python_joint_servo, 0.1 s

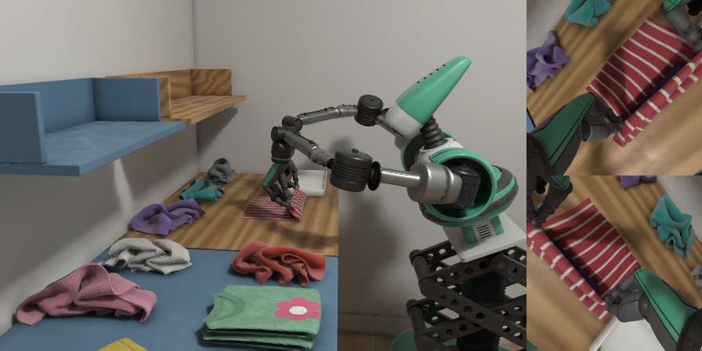R joints -29 141 55 88 115 -76 27, 594 -189 59, -48 -9 -87, 85 18 -49, 0, tips 15 38 125, 25 47 125, 5 48 126, -10 43 56, -22 42 51. L joints 125 20 -88 77 93 -93 45, 597 24 57, -48 10 -87, -85 17 49, 0, tips 16 -45 125, 25 -48 125, 6 -46 125, -10 -43 56, -22 -42 51. Torso joints 56. Base. Camera 437 1544 511, 15 -96 -23, -99 -15 0
right.servo_j([-0.498, 2.459, 0.959, 1.540, 2.013, -1.319, 0.478])
right.gripper.move(0.000)
right.move_thumb(0.015, 0.038, 0.125)
right.move_index(0.025, 0.047, 0.125)
right.move_middle(0.005, 0.048, 0.126)
right.move_ring(-0.010, 0.043, 0.056)
right.move_little(-0.022, 0.042, 0.051)
left.servo_j([2.181, 0.357, -1.539, 1.347, 1.623, -1.614, 0.794])
left.gripper.move(0.000)
left.move_thumb(0.016, -0.045, 0.125)
left.move_index(0.025, -0.048, 0.125)
left.move_middle(0.006, -0.046, 0.125)
left.move_ring(-0.010, -0.043, 0.056)
left.move_little(-0.022, -0.042, 0.051)
torso.move(0.056)
base.move(0.000, 0.000, 0.000)

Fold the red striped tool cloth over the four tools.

right.servo_j([-0.530, 2.446, 0.989, 1.537, 1.967, -1.299, 0.486])
right.move_thumb(0.018, 0.062, 0.115)
right.move_index(0.020, 0.037, 0.120)
right.move_middle(0.005, 0.038, 0.120)
right.move_ring(-0.011, 0.042, 0.056)
right.move_little(-0.021, 0.041, 0.052)
left.servo_j([2.173, 0.360, -1.547, 1.347, 1.595, -1.582, 0.789])
left.move_thumb(0.018, -0.068, 0.115)
left.move_index(0.020, -0.037, 0.120)
left.move_middle(0.004, -0.037, 0.119)
left.move_ring(-0.010, -0.043, 0.055)
left.move_little(-0.021, -0.041, 0.052)
